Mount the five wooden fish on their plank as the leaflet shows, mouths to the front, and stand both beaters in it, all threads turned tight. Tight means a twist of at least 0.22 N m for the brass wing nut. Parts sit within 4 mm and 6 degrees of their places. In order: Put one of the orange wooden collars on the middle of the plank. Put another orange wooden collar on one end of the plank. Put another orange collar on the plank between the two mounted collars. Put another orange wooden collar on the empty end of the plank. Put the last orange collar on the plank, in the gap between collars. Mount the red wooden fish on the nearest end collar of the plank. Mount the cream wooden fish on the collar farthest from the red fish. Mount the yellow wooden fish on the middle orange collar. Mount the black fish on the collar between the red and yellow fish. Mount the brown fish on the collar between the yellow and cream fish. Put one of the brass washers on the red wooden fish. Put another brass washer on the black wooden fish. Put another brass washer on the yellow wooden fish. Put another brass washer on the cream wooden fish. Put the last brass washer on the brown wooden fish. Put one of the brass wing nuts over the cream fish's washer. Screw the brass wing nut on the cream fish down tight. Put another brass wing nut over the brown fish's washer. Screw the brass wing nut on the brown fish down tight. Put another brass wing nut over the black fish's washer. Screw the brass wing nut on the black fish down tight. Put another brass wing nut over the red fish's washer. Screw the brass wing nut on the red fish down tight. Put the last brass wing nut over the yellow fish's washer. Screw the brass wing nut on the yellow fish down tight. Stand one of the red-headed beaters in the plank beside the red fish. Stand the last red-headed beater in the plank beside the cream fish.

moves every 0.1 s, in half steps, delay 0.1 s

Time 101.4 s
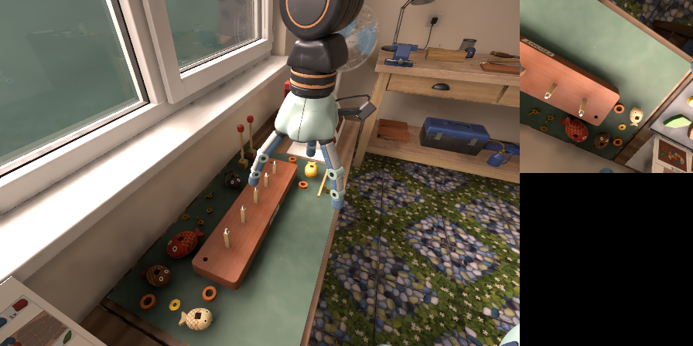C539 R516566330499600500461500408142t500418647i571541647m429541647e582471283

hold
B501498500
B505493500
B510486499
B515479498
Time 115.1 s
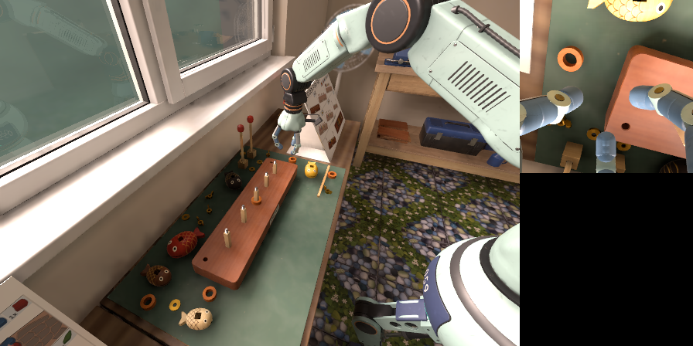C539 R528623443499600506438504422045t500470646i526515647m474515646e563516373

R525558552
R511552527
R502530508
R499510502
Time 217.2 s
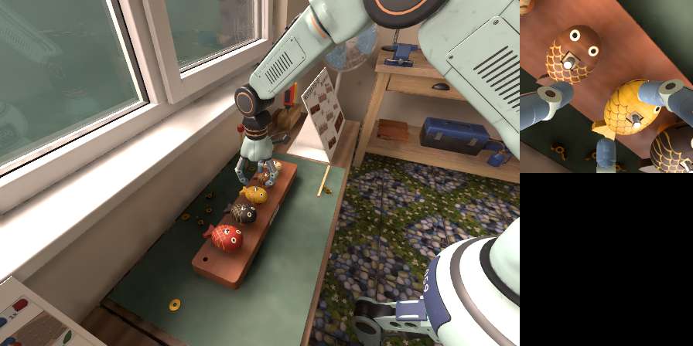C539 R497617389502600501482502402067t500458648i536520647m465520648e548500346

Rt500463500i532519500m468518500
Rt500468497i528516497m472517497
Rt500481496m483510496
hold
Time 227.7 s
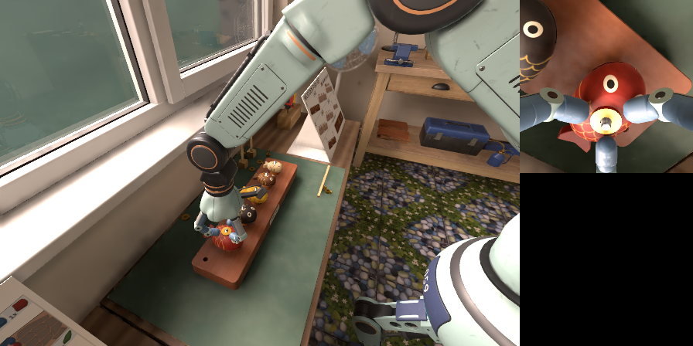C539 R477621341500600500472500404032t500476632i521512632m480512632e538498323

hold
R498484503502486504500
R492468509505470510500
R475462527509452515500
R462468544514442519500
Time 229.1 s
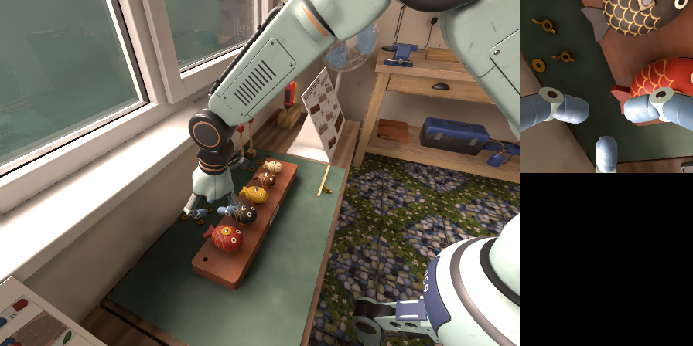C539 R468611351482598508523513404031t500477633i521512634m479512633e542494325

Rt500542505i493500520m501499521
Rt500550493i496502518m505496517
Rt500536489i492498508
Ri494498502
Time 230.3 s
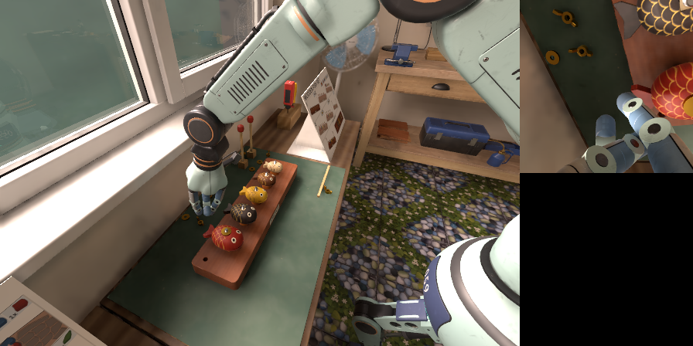C539 R459613357477597510537518409030t500534630i513512655m485508655e539500327

R421556551521452511500
R420560553525452514500
R426560552525454514500
R442554541520464510500
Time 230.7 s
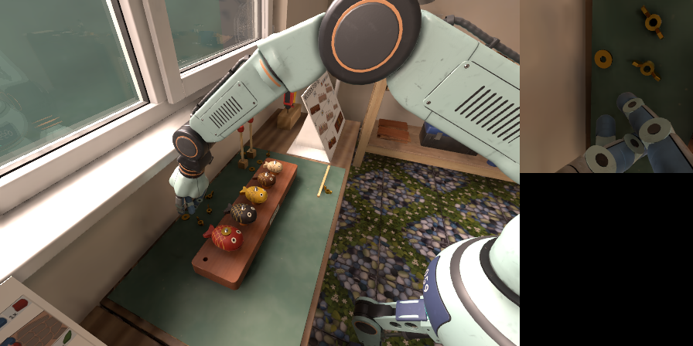C539 R442625369465592515564535432030t500534630i513512655m485508655e530517333

R459544526514476507500
R481524511508486505500
R493508503
R500500500502500501500
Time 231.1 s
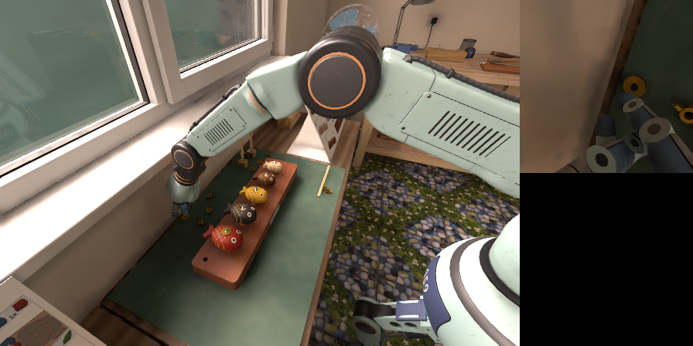C539 R436631372460590517570542442030t500534630i513512655m485508655e527525335

hold
hold
R500512500
R500524500
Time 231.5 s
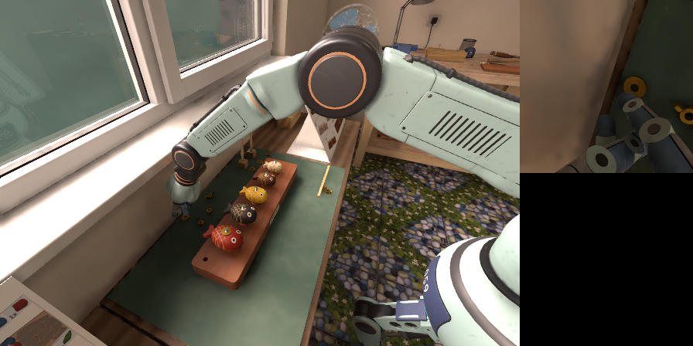C539 R436632372460590517570542442030t500534630i513512655m485508655e527526335

R497528501
R496524502
R496520502
R496516502
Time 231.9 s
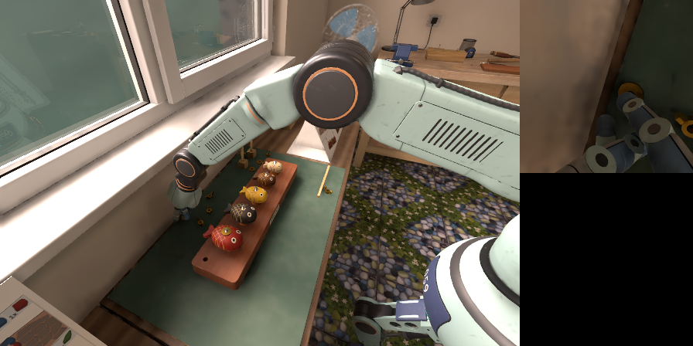C539 R436637373460590517570542442030t500534630i513512655m485508655e526530335

R497512501
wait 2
R500504500i502502501
Ri502503501
hold
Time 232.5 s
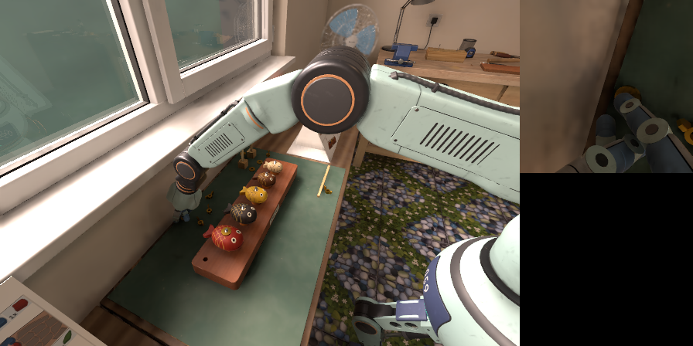C539 R435638373460590517570542442028t500534630i511510655m485508655e526531335

hold
R502504489
R506504480i503504501
R510502473i503505501
R514502468i502506501
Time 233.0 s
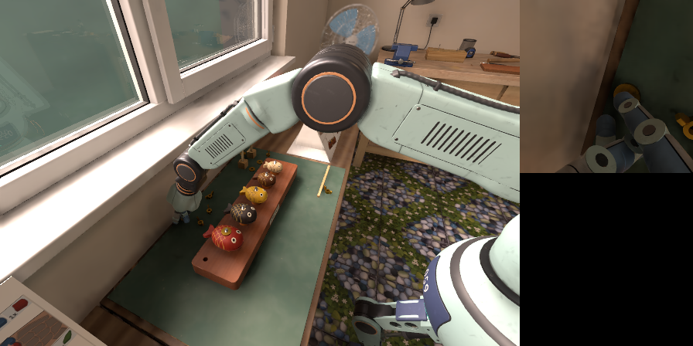C539 R436638370460590517570542442028t500534630i512509655m485508655e526529334

R514502468i502507501
R514502468i501506500
R512504467i499505499
R512504467i500506499
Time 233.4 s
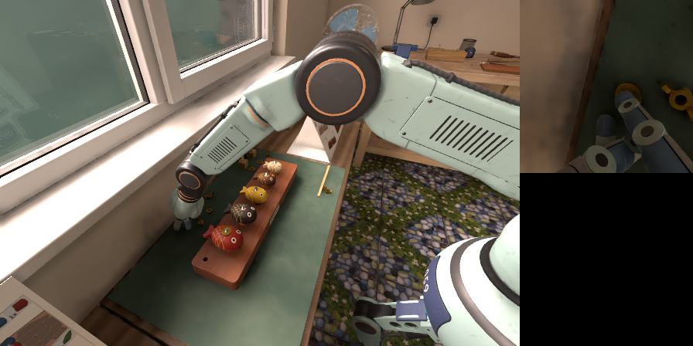C539 R439638364460590517570542442028t500534630i512510655m485508655e526525331

R514502468i503507500
R514502468i504507501
R511502469i505507502
R512502467i506507502
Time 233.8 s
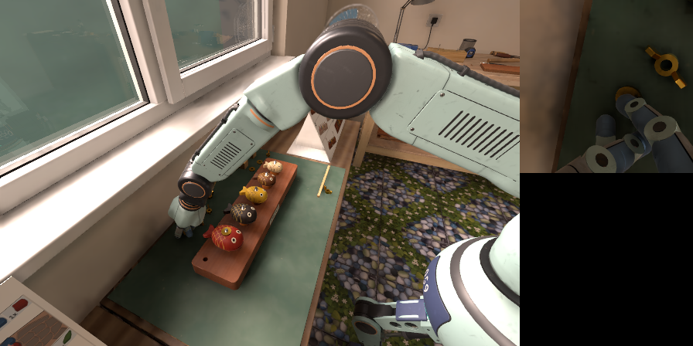C539 R441638357460590517570542442029t500534630i512513654m485508655e526521328

R512504470
R511504476i504507501
R507504486i503507501
hold
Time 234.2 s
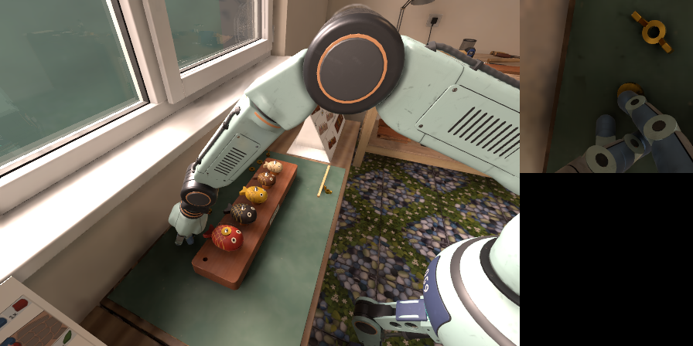C539 R443638352460590517570542442031t500534630i515513655m485508655e526519325

R502506497i500506501
Ri499506501
Ri501507501
R503502499i499506500
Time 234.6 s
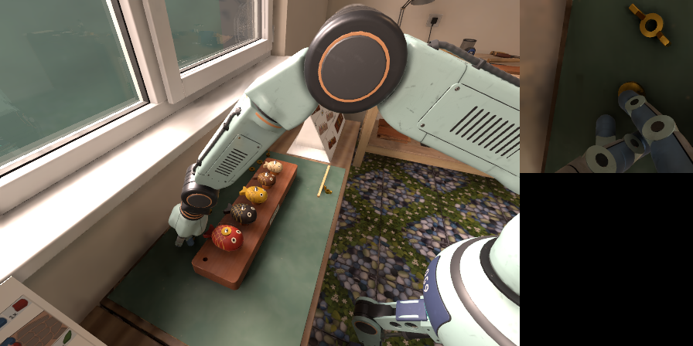C539 R444638351460590517570542442030t500534630i514512656m485508655e526519325

R508482495498500499500i499506500
R516458494498500496500i499505500
R527428489497500493500i499498500
R537414484495502490500i499495500
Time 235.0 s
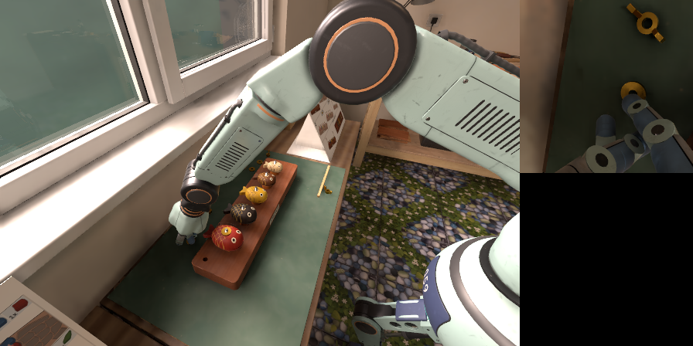C539 R446632350462591517571540442033t500534630i513518656m485508655e530511324

R534422484495502490500
R525444488
R513472494498500496500
R504492498i500499500
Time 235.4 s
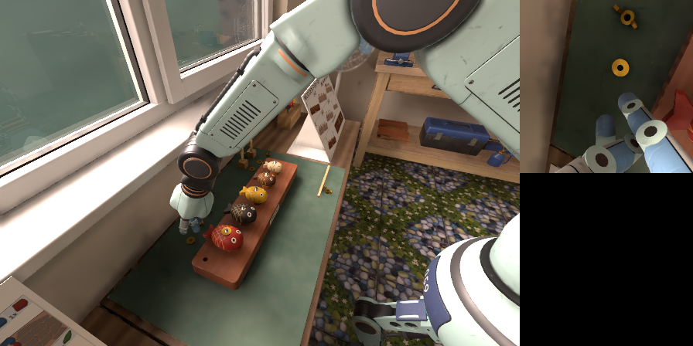C539 R453617347466593515572535440030t500534630i513513656m485508655e536500322

R500500500
Ri501500500
Rt500499501i501501500m499500500
Rt500485511i510505501m491505501
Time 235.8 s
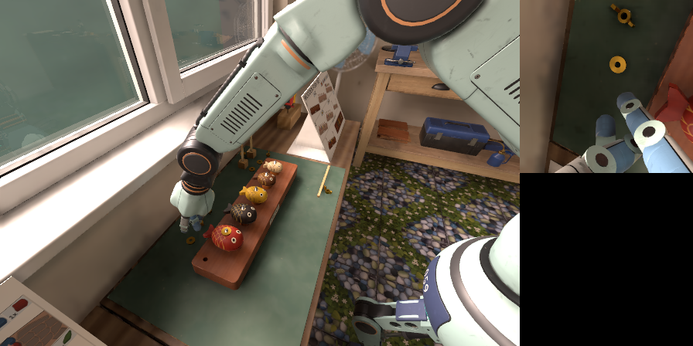C539 R453617347467593514572534440030t500533630i513513656m485508655e536500322

Rt500454525i529514501m473516501
Rt500424525i547523496m455526496
Rt500404508i547523491m453528491
Rt500430496i535518490m465521490
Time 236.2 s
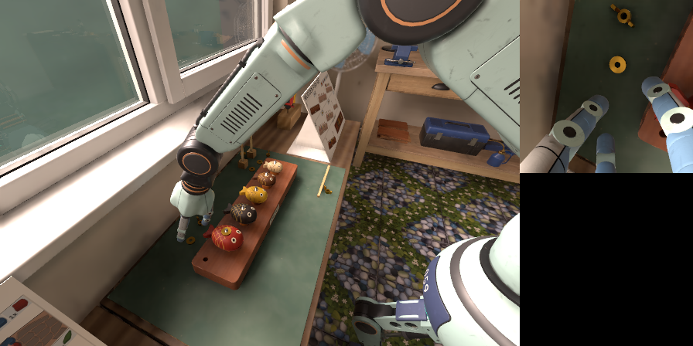C539 R453617347467593514572534440090t500462657i552531655m448530654e536500322

Ri519510492
Rt500483493
hold
Rt500500498i497497499m504497499
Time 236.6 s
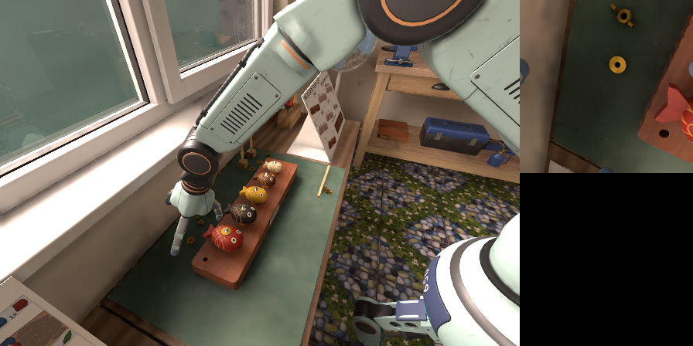C539 R453617347467593514572534440142t500420647i570541647m429541647e536500322

R500498500t500513499i491494499m510494499
R500496500i491494500
R503494499t500510499i491495499m509495499
R503494499t500506500i490494500m510495500
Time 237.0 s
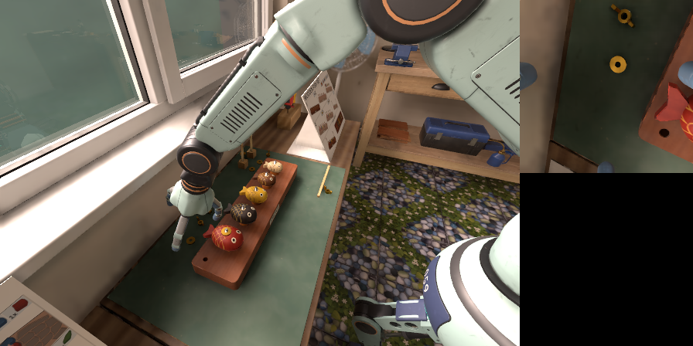C539 R453616347467593514572534440122t500433647i560535647m440535647e537500322

R503494499t500504500i490494500m511494500
R503496499t500504500i490494500m511494500
R500498500t500505500i490494500m510494500
R499500502t500507500i490494500m510494500
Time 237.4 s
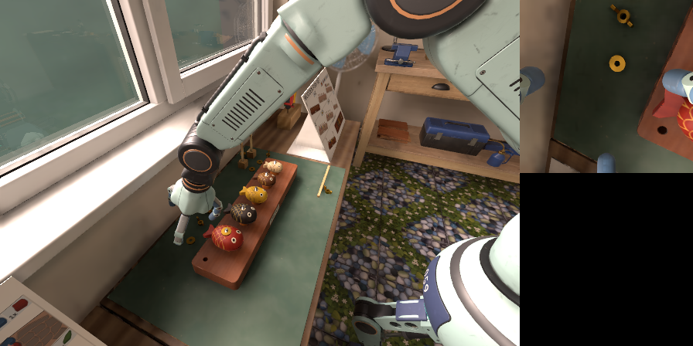C539 R454615347467593514572534440099t500438647i548528647m452528647e537499322

R499502502t500508500i490494500m511494499
R498506503t500509500i490494496m510494495
R498508503499500497500t500509500i490494492m510494491
R496508502t500509500i489494487m512493487
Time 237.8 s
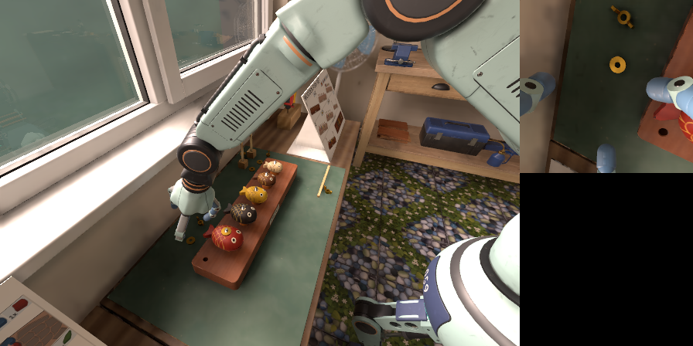C539 R453616347468594514573534440073t500448647i536520643m465520642e536500322

R495510504498500496500t500511496i490494489m510494490
R497512505496500495500t500512492i490495493m509495494
R495514504496500495500t500512489i496498498m503498499
R494514506499500494500t500512490i496498500m503498500
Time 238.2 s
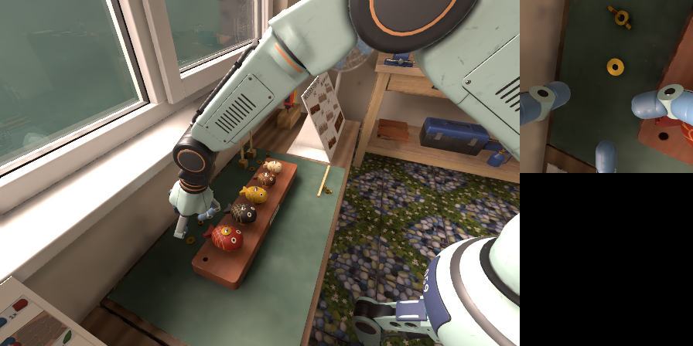C539 R452619348471595512574530439046t500463640i524514633m476514633e535503323

R494516506497502493500t500510493i498499500
R494518506495502492500t500507497i499499499
R492518505495500492500t500497503i496498498m504498498
R492518505497500493500t500494503i499500500m501500500
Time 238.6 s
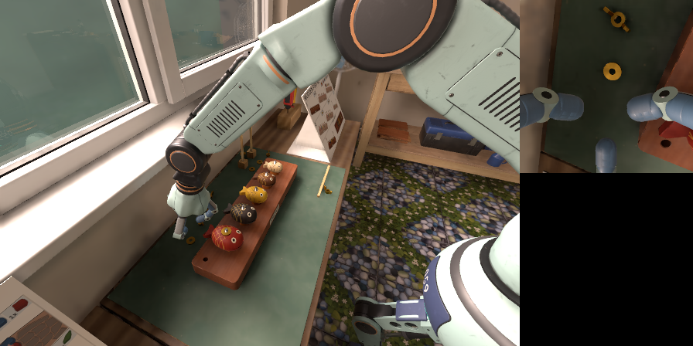C539 R451623349477597509575524438037t500472634i522513632m478513633e532509325

R492518505497500493500t500499499
R493518507495502492500t500504497m499501501
R493520507495502492500i501500500
R492520505495500492500t500504499m499500500
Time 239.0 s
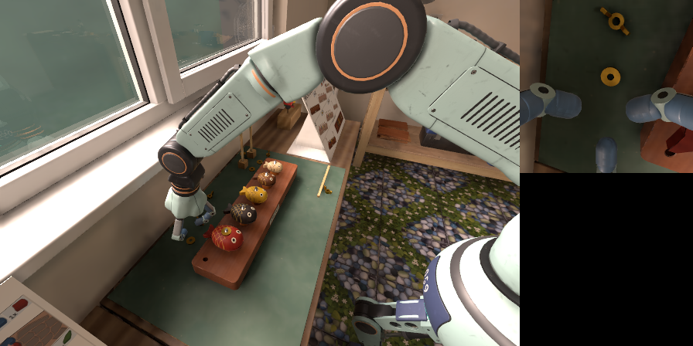C539 R450627351482598507575518437037t500472633i522513633m478513633e529515326

R492520505498500492500
R493520507498502492500
R493518507495502492500
R494518506495500492500
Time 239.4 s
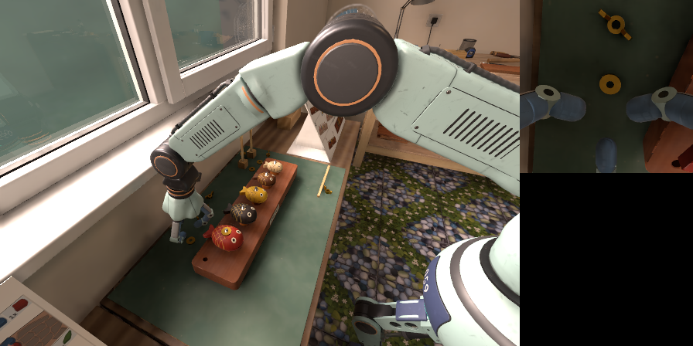C539 R448631352489599504576511436036t500474633i522513632m478513633e526523328

R495518504497500493500
R495516504496500495500
R495514504496500495500
R495514504499502494500
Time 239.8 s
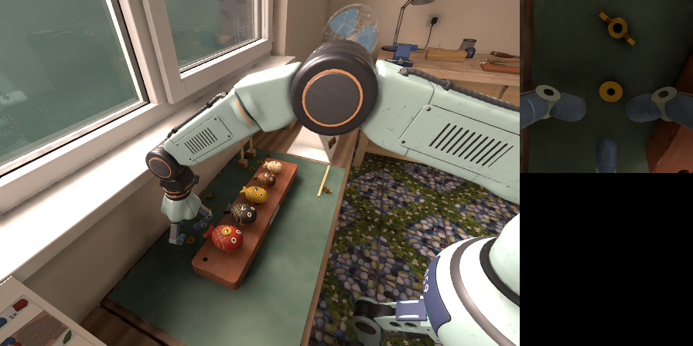C539 R447635352493600501576506436036t500474633i522513632m478513633e524530329

R496512502499502494500
R497512501
R499510502498500499500
R499508502
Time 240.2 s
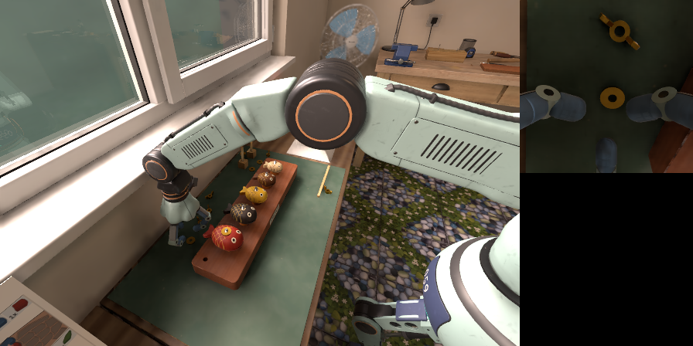C539 R447637353496600500576503435036t500474633i522513632m478513633e523535329

hold
R498504499
hold
hold
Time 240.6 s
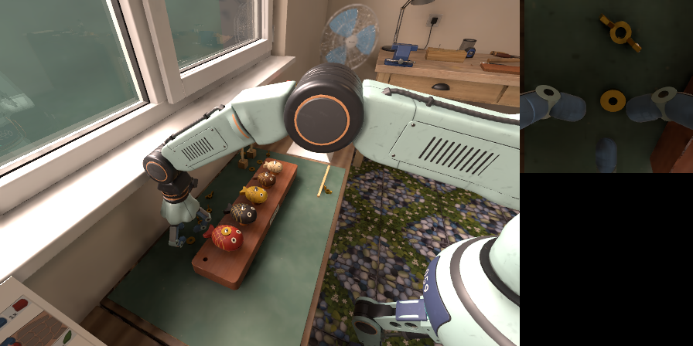C539 R446638353496600500576503435036t500474633i522513632m478513633e522536329

hold
R506514499501486496500
R507530497500474493500
R505540496499480494500
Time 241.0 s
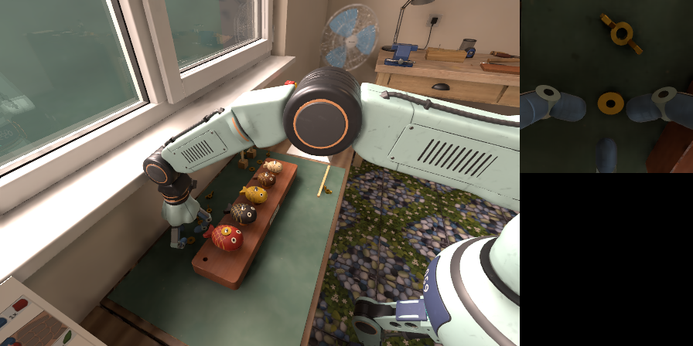C539 R447641352499600500582501443036t500474633i522513632m478513633e522539329

R503538499499492497500
R502522501
hold
R500502500
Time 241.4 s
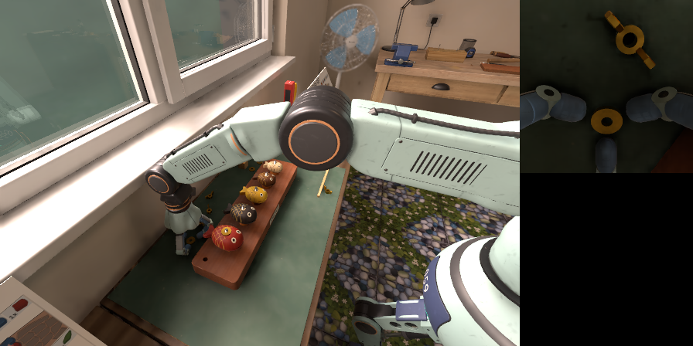C539 R448646352500600500584500446036t500474632i522513632m478513632e521543329

Rt500504500i496498500m504498500
hold
Rt500504500i496498500m504498500
Rt500503500i496498500m504498500
Rt500503500i496498500m504498500
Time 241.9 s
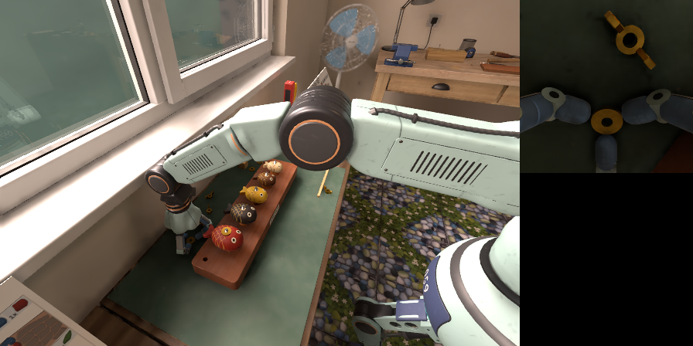C539 R448646352500600500584500446027t500478632i518511632m482510632e521543329

Rt500503500i496498500m504498500
Rt500503500i496497500m504498500
Rt500503500i499499500m501499500
Rt500501500i501500500m499500500
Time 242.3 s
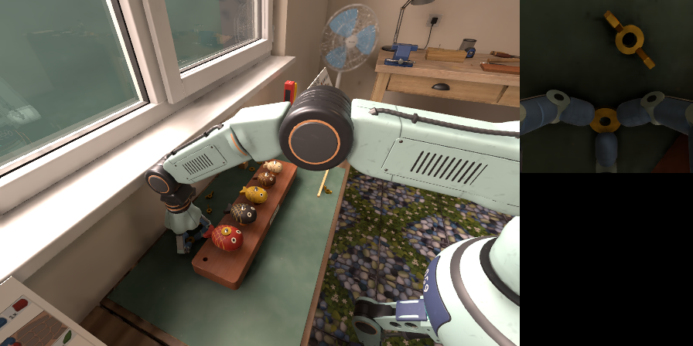C539 R448646352500600500584500446020t500482632i515509632m485509632e521543329

Ri497499498m503499498
Rt500502498i495497497m505497497
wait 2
R500474500
R502444501500502500500
R508412503500514500500t500503499i495498498m505497498
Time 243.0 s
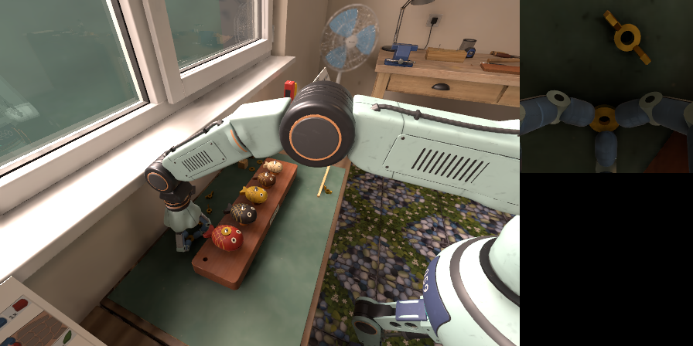C539 R448640352500600500584500445019t500481632i514508632m485508632e522538329

R521398504500532500500t500504498i495497497m506497497
R539394509500558500500
R562406514501580498500
R583426519501588498500
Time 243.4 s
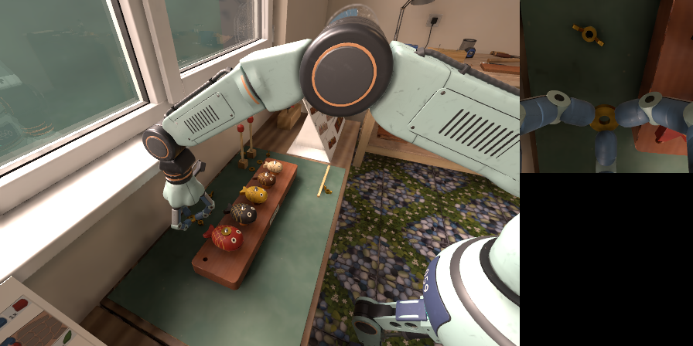C539 R456619354499600500555501417019t500481632i514508632m485508632e529516329

R600448522499592497500
R608472525498592499500
R608490525499588497500
R586508518499568497500
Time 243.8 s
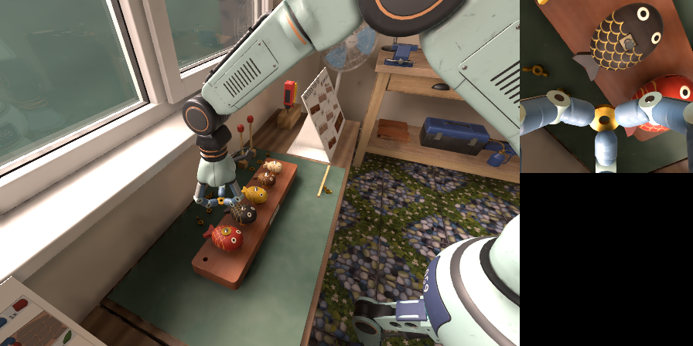C539 R479612360499600500490500400019t500481632i514508632m486508632e542497331

R557518511499546497500
R529514507499522497500
hold
hold
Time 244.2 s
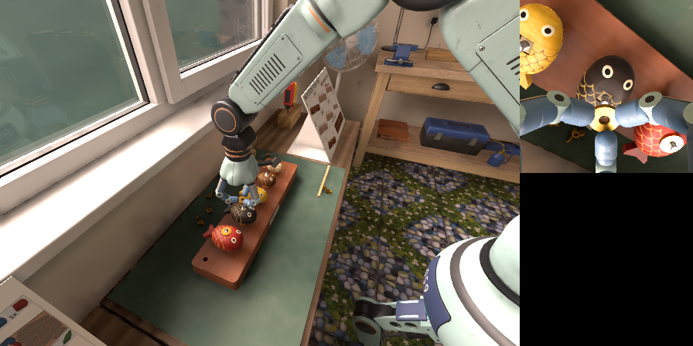C539 R487614361500600500470500405019t500481632i514508632m486508632e545494332

R500500500500500500500
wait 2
R500504500
R500510500
R498516499
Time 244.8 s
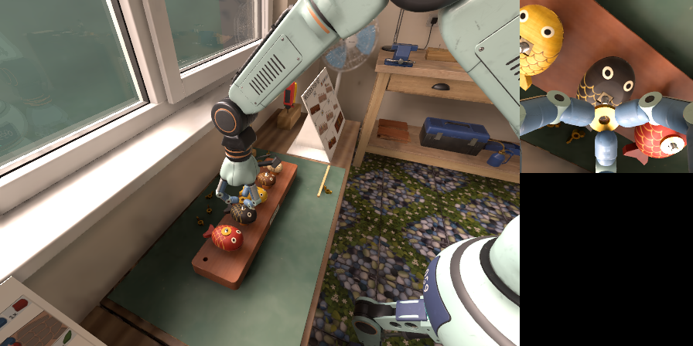C539 R487615361500600500469500405019t500481632i514508632m486508632e545495332

R498518499
R500518500
R500516500
R500512500
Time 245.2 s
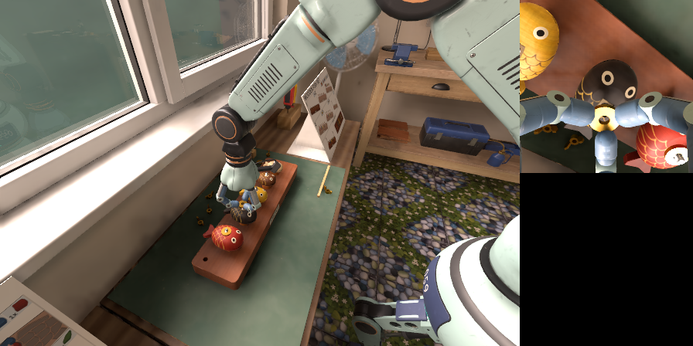C539 R486619361500600500470500405019t500481632i514508632m486508632e543497333

R500506500
hold
hold
R500508500
R500514500t500503498i496498498m504497497
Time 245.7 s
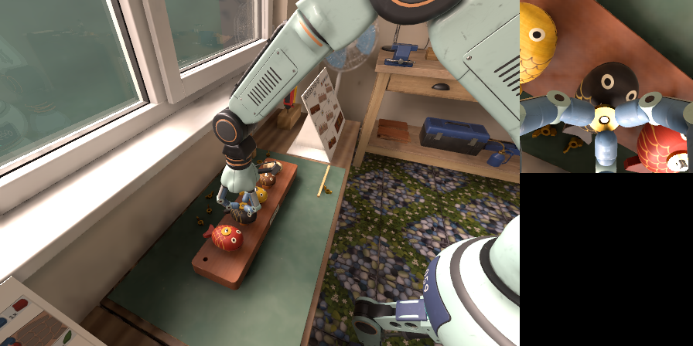C539 R486620361500600500470500405019t500481632i514508632m486508632e543498333

R500510500t500501499i499499499m501499499
Rt500499500i501501500m499501500
Rt500497500i503502500m497502500
Rt500494500i505503500m495503500
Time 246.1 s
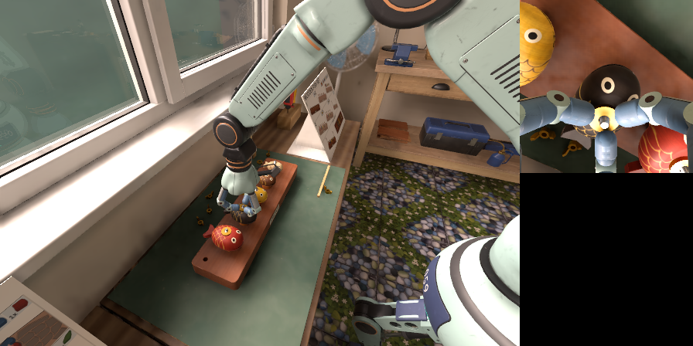C539 R486622361500600500470500405019t500481632i515508632m485508632e542498333

R500502500t500496500i506503500m494503500
hold
hold
hold
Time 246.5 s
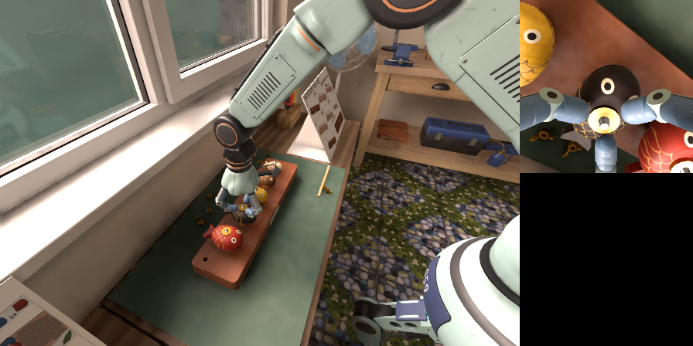C539 R486622361500600500470500405031t500476632i520511632m479511632e542498333

hold
hold
R500488500503522499500m501500500
R498476503506548499500
R491468511508568498500
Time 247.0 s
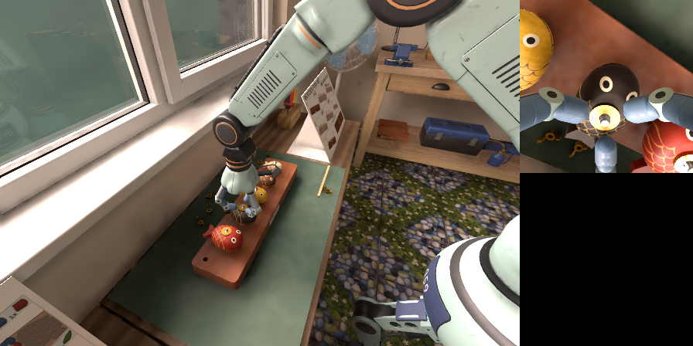C539 R486619362501600502453502411032t500476632i521512632m479512632e543497333

R481466518510580499500
R475472527512586500500
R473480530511586502500
R476484525511574502500
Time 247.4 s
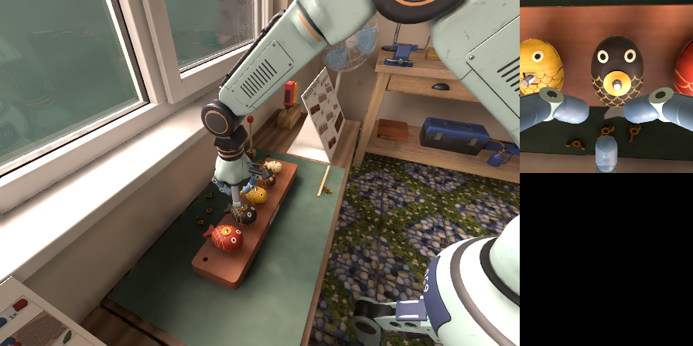C539 R482613367503600508410506456031t500476632i521512632m480512632e542498332

R482486520508556503500
R491492511505532503500
hold
hold
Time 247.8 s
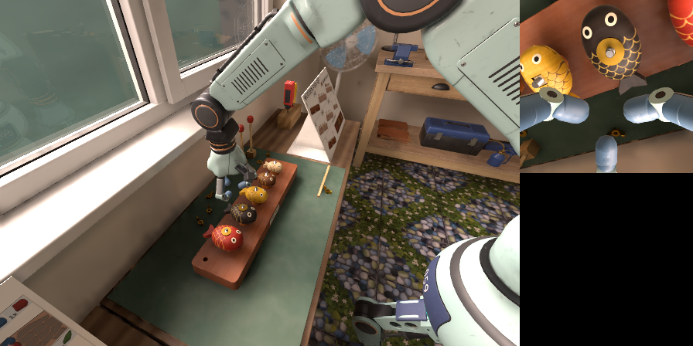C539 R479611370504599511402506482031t500476632i521512632m480512632e541499333

hold
Rt500503502i499500502m500500502
Rt500516507i497500510m500500510
Rt500534507i496501519m504497519
Rt500547500i496502520m505496520
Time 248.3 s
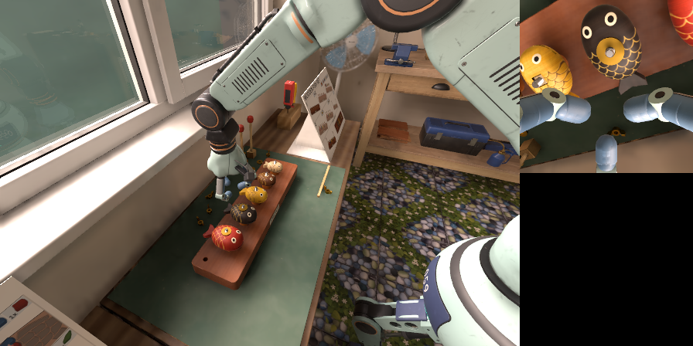C539 R479611370504599511402506482026t500484637i520512638m479512638e541499333

Rt500542491i493500513
Rt500529487
Rt500510494
Rt500504498i496498500
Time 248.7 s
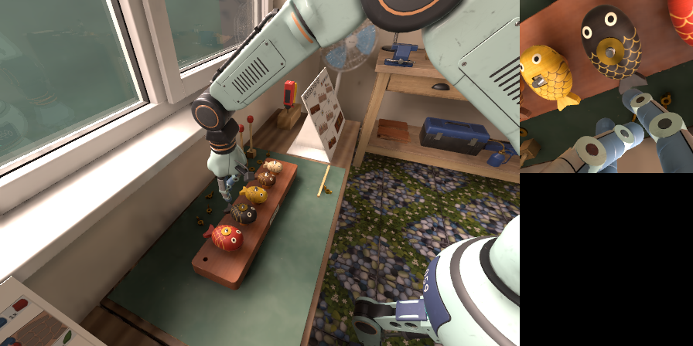C539 R479611370504599511402506482032t500532631i516514656m483509655e541499333

Rt500501499
B500499500
Rt500501499 B500496500
B500491500
